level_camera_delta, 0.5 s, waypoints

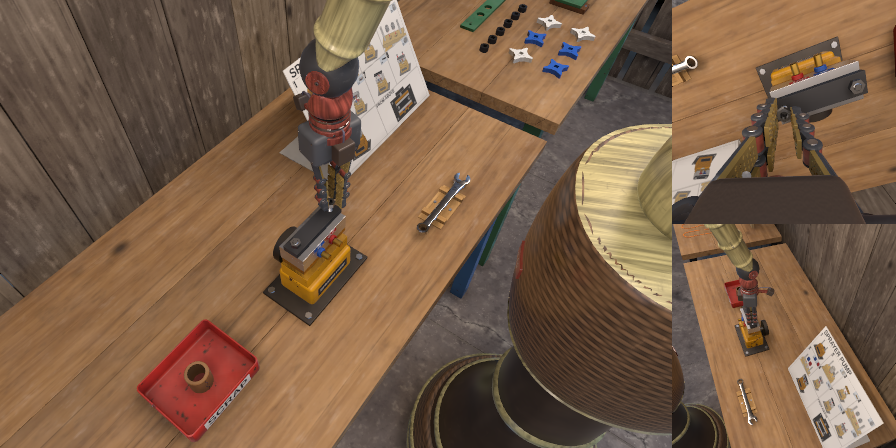R -14 694 586, -1 100 0, -81 -1 -59, 16. Camera 902, 0 80 60, 100 0 0

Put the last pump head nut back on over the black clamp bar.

R499511500500502500484
